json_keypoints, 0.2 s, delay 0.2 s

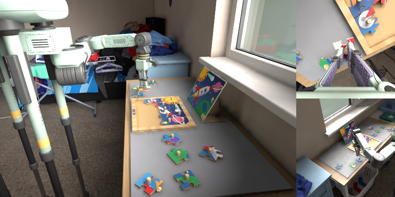R 550 197 85, 0 1 -100, -57 -82 -1, 9. Base. Camera 472 -826 452, 9 91 -41, 99 -11 -3
{"arm": {"points": [550.0, 195.8, 205.0, 558.4, 209.0, 85.1, 542.0, 185.1, 84.8]}, "base": [0.0, 0.0, 0.000]}

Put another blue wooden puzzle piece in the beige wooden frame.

{"arm": {"points": [565.2, 102.0, 204.5, 578.3, 105.7, 84.5, 552.5, 99.3, 84.4]}, "base": [0.0, 0.1, 0.000]}
